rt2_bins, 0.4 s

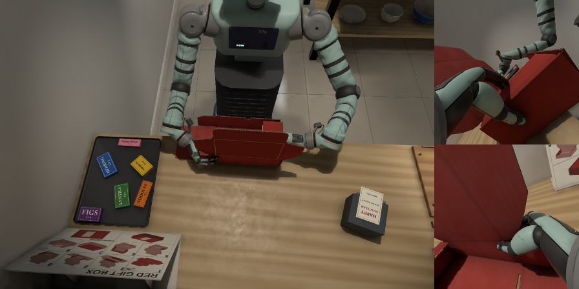R 553 -116 929, -6 94 -34, 99 1 -13, 0, tips 13 33 104, 18 43 106, 3 44 106. L 486 113 929, 0 -54 -84, 0 84 -54, 66, tips 12 0 105, 18 -78 105, 4 -80 105. Base. Camera 980 -50 1924, -43 -6 -90, -8 100 -3

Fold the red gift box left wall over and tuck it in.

0 128 129 126 128 128 128 255 130 144 117 127 117 120 128 123 124 128 128 122 162 127 128 111 127 126 128 128 130 128 128 130 128 128 128 128
